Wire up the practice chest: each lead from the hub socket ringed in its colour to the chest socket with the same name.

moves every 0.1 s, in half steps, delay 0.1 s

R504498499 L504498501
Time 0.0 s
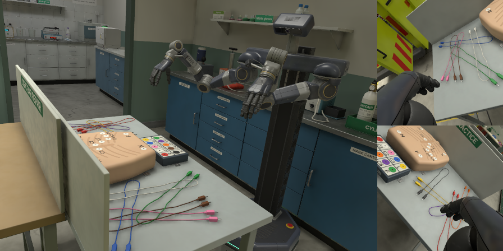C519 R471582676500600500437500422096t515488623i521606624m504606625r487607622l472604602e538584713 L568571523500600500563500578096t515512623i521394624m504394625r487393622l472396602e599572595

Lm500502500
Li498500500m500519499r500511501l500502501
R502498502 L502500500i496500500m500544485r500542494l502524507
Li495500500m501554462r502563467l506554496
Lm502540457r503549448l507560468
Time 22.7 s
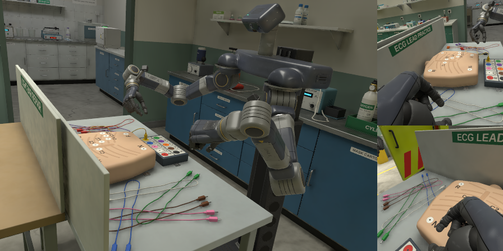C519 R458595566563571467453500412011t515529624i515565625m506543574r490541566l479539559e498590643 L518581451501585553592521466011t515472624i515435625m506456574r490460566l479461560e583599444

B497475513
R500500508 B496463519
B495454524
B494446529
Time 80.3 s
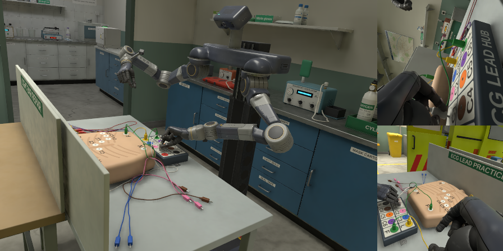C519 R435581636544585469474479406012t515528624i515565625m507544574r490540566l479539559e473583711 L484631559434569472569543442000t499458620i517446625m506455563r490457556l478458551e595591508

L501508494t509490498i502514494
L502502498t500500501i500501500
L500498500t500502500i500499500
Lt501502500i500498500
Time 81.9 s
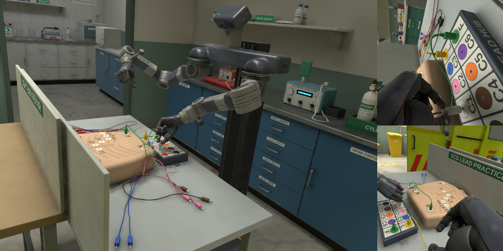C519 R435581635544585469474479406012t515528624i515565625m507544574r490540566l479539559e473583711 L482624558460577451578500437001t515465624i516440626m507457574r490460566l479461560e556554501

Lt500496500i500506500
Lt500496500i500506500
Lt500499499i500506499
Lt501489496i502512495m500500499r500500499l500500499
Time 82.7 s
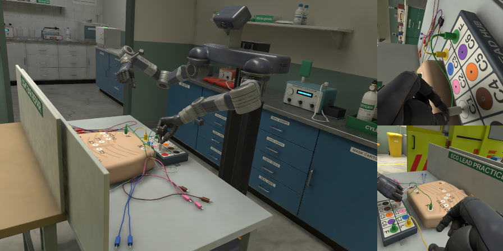C519 R435581636544585469474479406012t515528624i515565625m507544574r490540566l479539559e473583711 L482624558460577451578500437000t515461624i517446626m507457571r490460563l479461556e556554501

Lt502484494i502518493m500500497
Lt502481492i502521491m500500497r500500497l500500498
Lt502485495i502516494m500500497l500500498
L504504497503500504500m500500497r500499497l500500498
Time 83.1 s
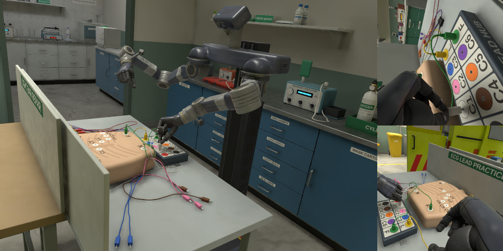C519 R435581636544585469474479406012t515528624i515565625m507544574r490540566l479539559e473583711 L482624558460577451578500437000t514461624i516446626m507457567r490460559l479460553e556554501

L506508497505500505500m500500497l500499498
L507514497505500507500t502482493i501519492m500500497e521522494
L507516495505500507500t503479492i502522490m500499498r499499499e525526493
L507520495507500505500t503476490i500525488l500499499
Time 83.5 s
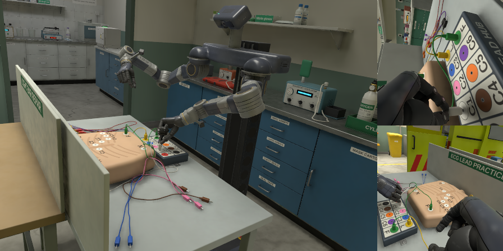C519 R435581636544585469474479406012t515528624i515565625m507544574r490540566l479539559e473583711 L482624558455577454577506436000t515460624i523447626m507457564r490459557l479459552e559557500

L508522490507500505500t504474488i499527486m500499499r500499499
L506522489505498505500t506471486i505531483r500499499
L506524491505498505500t507471486i506532483r500499499
L505520493505500505500
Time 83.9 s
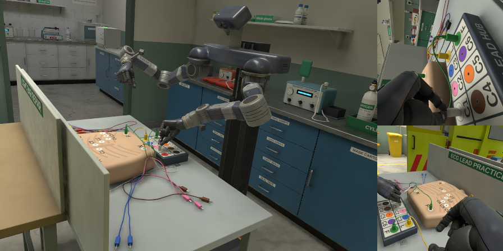C519 R435581636544585469474479406012t515528624i515565625m507544574r490540566l479539559e473583711 L483627558450576458576515437000t511458623i516445626m507455563r490458556l478458551e567565499

L504522491505498503500
hold
hold
L503512495
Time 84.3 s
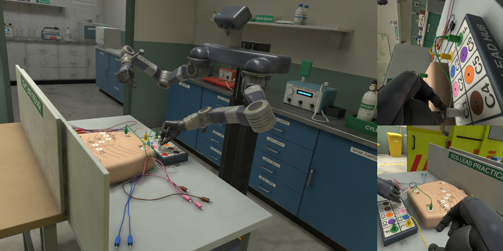C519 R435581636544585469474479406012t515528624i515565625m507544574r490540566l479539559e473583711 L483627558448575459576519437000t511457623i516445626m507455563r490457556l478458551e571568499

L504504497t507481491i505525488m500500502r500500502l500501501
L502502498t505498498i502507496m500500504r500502506l501501503
L502500498t504512501i499492499m500501509r500502505l501502507
Lt504514501i499489499m500501506r500502507
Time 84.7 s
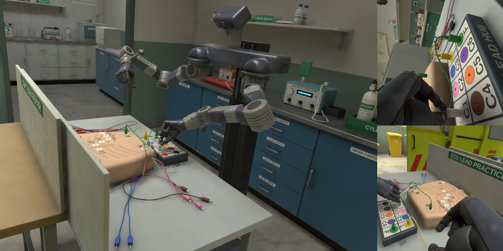C519 R435581635544585469474480406012t515528624i515565625m507544574r490540566l479539559e473583711 L483627558449576459576518438000t513460623i516444625m507456568r490459561l479460554e570567499

Lt502515502i498489500
L502498500t500508501i499494500m500500502r500499503l500500502
Lt500502500i500499500r500500502l500500502
Lt500499500m499500502r500500501
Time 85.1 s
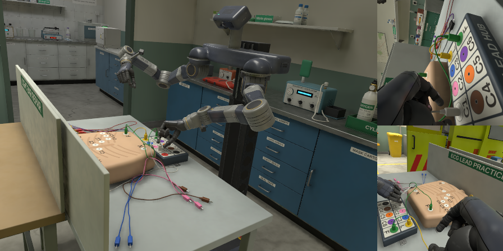C519 R435581635544585469474479406012t515528624i515565625m507544574r490540566l479539559e473583711 L483627558450576459576517438013t515473624i515434625m507456572r490460566l479461559e569567499

Lt500498500m499500502
hold
Lm500500501
hold
L504500501
hold
L502500500
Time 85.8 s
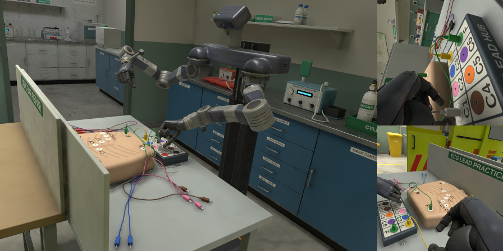C519 R435581635544585469474479406012t515528624i515565625m507544574r490540566l479539559e473583711 L483627558450576459576517438011t515471625i515434625m506457574r490460566l479461560e569567499

hold
L502500500
L507488503t500504500i500497500
L514468508
L516446507504492497500e487450494
L513430502510478490500
